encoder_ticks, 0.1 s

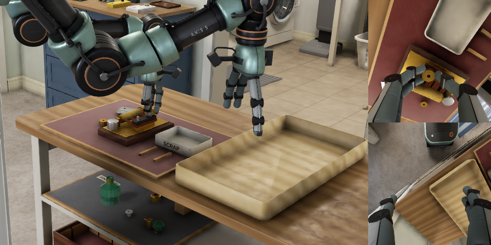R joints 30 -10 87 -10 -117 -89, 564 -183 257, 0 1 -100, 0 100 1, 126, tips 0 -75 146, 12 74 147, -12 74 147. L joints 11 14 79 14 -91 57, 488 326 80, -1 0 -100, -51 -86 0, 16, tips 0 17 145, 12 -16 147, -12 -17 146. Torso joints 889. Base. Camera 124 -1253 693, 26 89 -37, 96 -27 4
2390,1934,3038,1935,722,1033,126,0,-75,146,12,74,147,-12,74,147,2177,2205,2952,2206,1016,2693,16,0,17,145,12,-16,147,-12,-17,146,889,0,0,2048

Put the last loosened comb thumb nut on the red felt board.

2390,1935,3038,1936,722,1033,126,0,-75,146,12,74,147,-12,74,147,2180,2204,2949,2206,1014,2998,2,0,5,140,12,-6,143,-12,-7,143,890,0,0,2048
